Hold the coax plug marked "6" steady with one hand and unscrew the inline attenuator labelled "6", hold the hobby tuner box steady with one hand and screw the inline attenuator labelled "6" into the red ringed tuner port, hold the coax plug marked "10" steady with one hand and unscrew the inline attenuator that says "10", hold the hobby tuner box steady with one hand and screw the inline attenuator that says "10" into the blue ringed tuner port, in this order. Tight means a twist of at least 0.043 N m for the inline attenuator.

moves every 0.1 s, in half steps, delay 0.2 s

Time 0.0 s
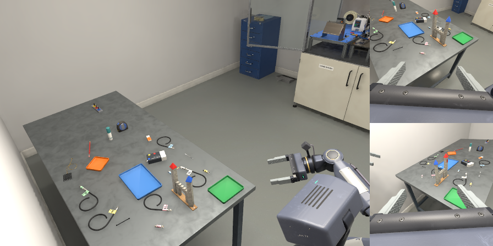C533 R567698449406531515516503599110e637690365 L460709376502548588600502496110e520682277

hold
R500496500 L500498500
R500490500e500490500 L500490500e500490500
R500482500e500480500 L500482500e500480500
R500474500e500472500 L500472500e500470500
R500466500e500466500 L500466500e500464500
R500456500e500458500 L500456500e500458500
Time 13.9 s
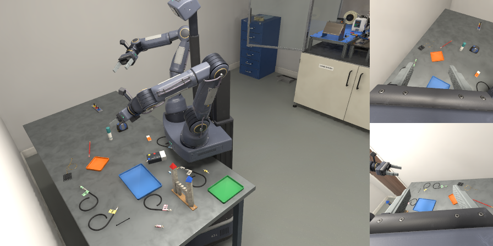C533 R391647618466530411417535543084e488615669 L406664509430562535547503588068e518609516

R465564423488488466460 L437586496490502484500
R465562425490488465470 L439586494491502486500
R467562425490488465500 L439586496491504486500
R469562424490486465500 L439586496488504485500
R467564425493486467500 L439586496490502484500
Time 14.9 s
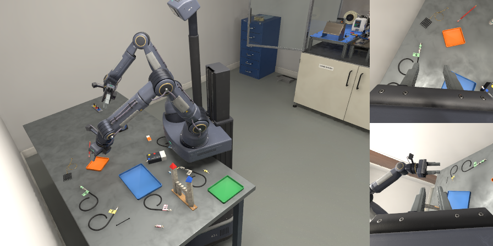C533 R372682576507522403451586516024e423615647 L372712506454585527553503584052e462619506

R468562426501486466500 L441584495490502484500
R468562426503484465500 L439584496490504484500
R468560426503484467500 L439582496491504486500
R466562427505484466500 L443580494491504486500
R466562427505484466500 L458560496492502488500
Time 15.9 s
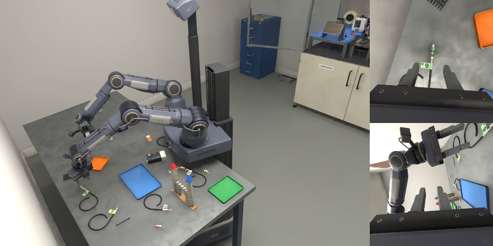C533 R355715538545511411506599515024e386659615 L344750503478596516558500581052e424656515

R500500500500500500500
hold
R503498501
L504496499
hold
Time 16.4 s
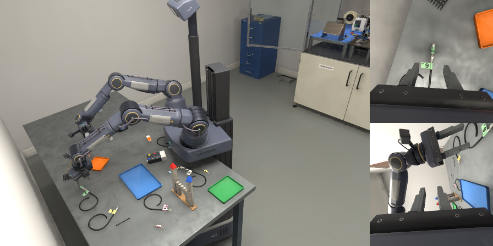C533 R355714538545511411507599515024e386660615 L345750503478596516558500581052e424656515

hold
hold
R491520475504494488500 L498520505500502500469
R481540452507488478500 L493540511
R482540453507488478500 L489552512
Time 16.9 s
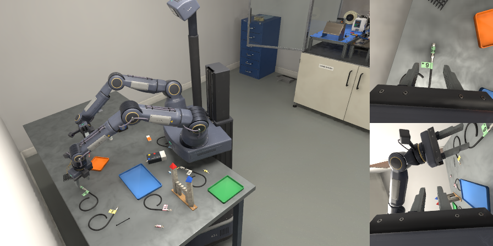C533 R355714538545511411506599515024e386660615 L345749503478596516558500581052e424656514

R493516479 L488552513503502501500
R501502497501500496500 L492550513
L493540511
L494528508
L498518505
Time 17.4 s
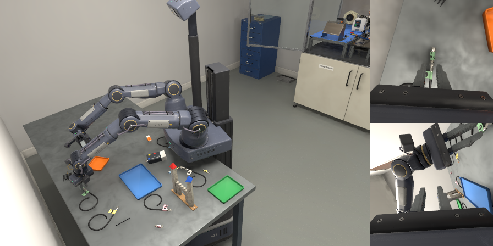C533 R351721530552508415518596521024e383677608 L342762506478596517560499580021e420667515

L501510502
R504496501
L503504501
hold
L503504501500500500479
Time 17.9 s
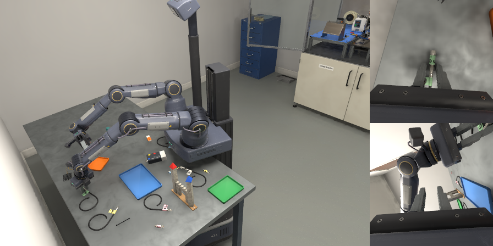C533 R352721530552508415519596520024e383677608 L341767507478596517560499580020e419671515

hold
hold
hold
hold
hold
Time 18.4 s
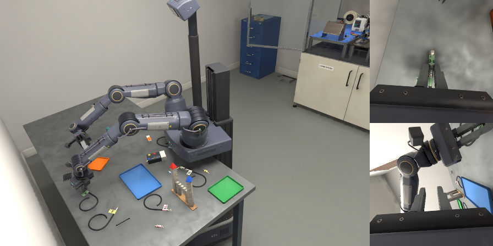C533 R352721530552508415519596520024e383677608 L340767506477596517559500580011e419671515

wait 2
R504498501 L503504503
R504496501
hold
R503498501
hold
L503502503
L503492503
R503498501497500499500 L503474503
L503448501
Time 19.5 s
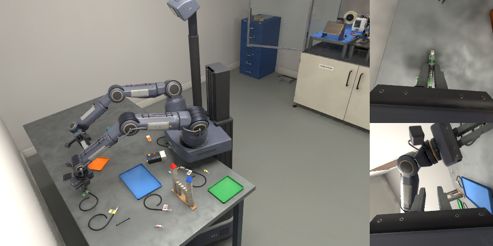C533 R352721530552508415519596520024e384677608 L340767506478596517559500580011e419671515

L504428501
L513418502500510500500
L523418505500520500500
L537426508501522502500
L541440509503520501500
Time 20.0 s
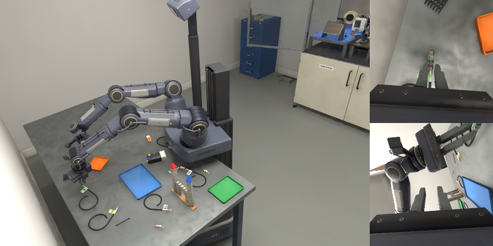C533 R352721530552507415519596519024e383677609 L341753507478596518562500579008e422661516

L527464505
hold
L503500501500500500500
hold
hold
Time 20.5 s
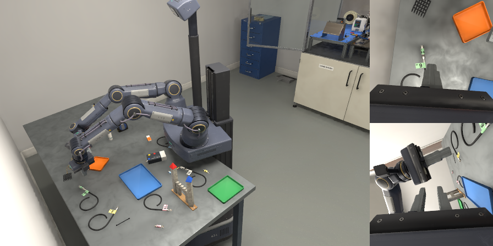C533 R352721530552507415519596519024e383677609 L348741508480596521572500570000e428649514

R511512494497496497500 L494514496496490495540
R516526490492492496500 L487530492492480490540
R513522494 L482538491490476489540
R506504500497498499500 L482536489490476489540
R504496501 L485532493491480493540
